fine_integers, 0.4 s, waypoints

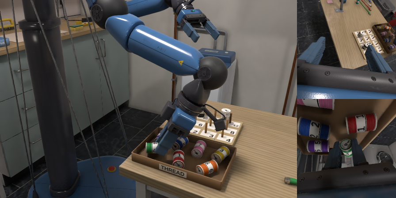R 376 -458 835, -47 -1 -88, 2 -100 0, 27. L 511 -45 1037, 54 -64 -54, -75 -66 3, 94. Base. Camera 398 -1051 1226, -9 91 -40, 100 9 0
37642,-45833,83515,30458,355,-7606,2664,51084,-4458,103669,22282,-9932,11989,9400,0,0,0

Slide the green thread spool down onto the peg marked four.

42452,-43020,88637,31594,868,-713,28,51045,-4436,103691,22278,-9932,11997,9400,-1,4,0
